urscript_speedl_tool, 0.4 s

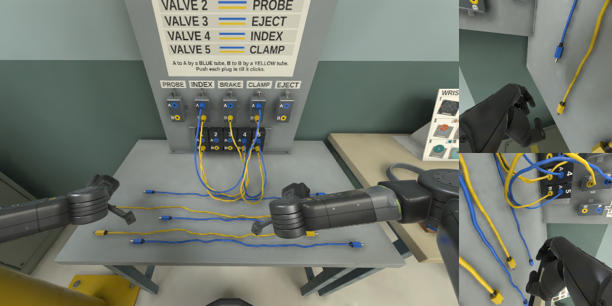R 244 495 298, 70 71 7, -9 -1 100, 13, tips 17 27 107, 17 67 108, 6 43 74, -10 40 66, -21 39 60. L -442 489 327, -71 70 8, -10 0 -99, 13, tips 17 -27 107, 18 -67 108, 6 -43 74, -10 -41 66, -21 -39 59. Base. Head 0 38. Camera 562, 0 66 75, 100 0 0

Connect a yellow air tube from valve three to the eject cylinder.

speedl(in_tool([0.030, -0.003, 0.034, 0.11, -0.03, 0.11]), a=5) # right
rq_move(221) # right
set_thumb([0.000, 0.000, 0.000]) # right
set_index([0.000, 0.000, 0.000]) # right
set_middle([0.000, 0.000, 0.000]) # right
set_ring([0.000, 0.000, 0.000]) # right
set_little([0.000, 0.000, 0.000]) # right
speedl(in_tool([0.032, 0.003, 0.045, -0.05, -0.01, -0.04]), a=5) # left
rq_move(220) # left
set_thumb([0.000, 0.000, 0.000]) # left
set_index([0.000, 0.000, 0.000]) # left
set_middle([0.000, 0.000, 0.000]) # left
set_ring([0.000, 0.000, 0.000]) # left
set_little([0.000, 0.000, 0.000]) # left
set_base([0.000, 0.000, 0.000])
set_head([0.00, 0.00])
